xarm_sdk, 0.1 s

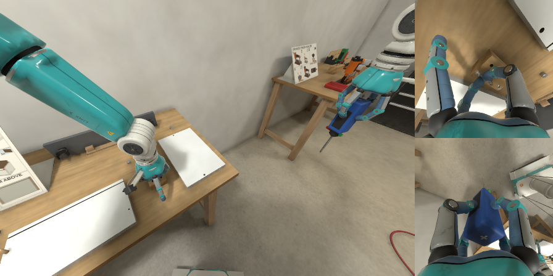R 536 -417 257, 1 0 -100, -33 94 0, 34, tips 0 -23 121, 23 0 121, 0 25 122, -24 0 122. L 422 190 51, 11 8 -99, -51 86 1, 1, tips 0 7 111, 79 0 120, 0 -8 111, -79 0 120. Base. Head 2 42. Camera 160 3 481, 74 3 -67, 3 -100 0
right.set_servo_cartesian([536.0, -417.1, 256.7, -180.0, 0.6, -160.5])
right.set_gripper_position(232)
right.move_thumb(0.0, -23.2, 121.1)
right.move_index(23.4, 0.0, 121.0)
right.move_middle(0.0, 24.7, 122.1)
right.move_ring(-24.4, 0.0, 121.7)
left.set_servo_cartesian([421.6, 190.4, 51.0, 179.5, 7.7, -149.7])
left.set_gripper_position(5)
left.move_thumb(0.0, 6.6, 111.0)
left.move_index(79.4, 0.0, 120.3)
left.move_middle(0.0, -7.5, 111.4)
left.move_ring(-79.4, 0.0, 120.1)
base.move(0.0, 0.0, 0.0)
head.move(2.0, 42.0)

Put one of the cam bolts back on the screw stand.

right.set_servo_cartesian([535.8, -416.9, 257.9, -180.0, 0.6, -160.5])
right.set_gripper_position(133)
right.move_thumb(0.0, 14.8, 92.5)
right.move_index(-23.6, -1.0, 68.9)
right.move_middle(2.0, -24.3, 76.1)
right.move_ring(23.6, -1.0, 74.8)
left.set_servo_cartesian([420.0, 190.2, 40.9, 179.7, 8.1, -150.4])
left.set_gripper_position(0)
left.move_thumb(0.0, 3.5, 108.8)
left.move_index(79.3, 0.0, 120.4)
left.move_middle(0.0, -2.8, 108.2)
left.move_ring(-79.3, 0.0, 119.6)
base.move(0.1, 0.0, 0.0)
